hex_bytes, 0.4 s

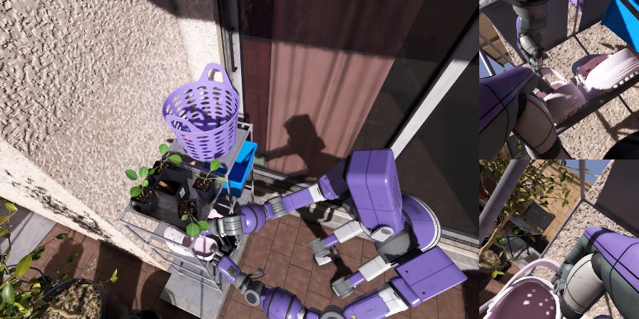R -264 985 348, -53 85 4, -84 -53 7, 0, tips 22 44 80, 17 50 125, 6 43 75, -10 40 66. L -162 1105 294, -65 58 49, 46 81 -35, 71, tips 16 25 118, 20 -88 125, 6 -34 76, -9 -33 67. Camera 1826, -4 80 59, 100 5 0

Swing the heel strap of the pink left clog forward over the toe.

7AC8C69408B47D5846FFF80080080080A7E87F58008008008008008007F780D79E70980C80A6B8800800800800800800800800800800800800
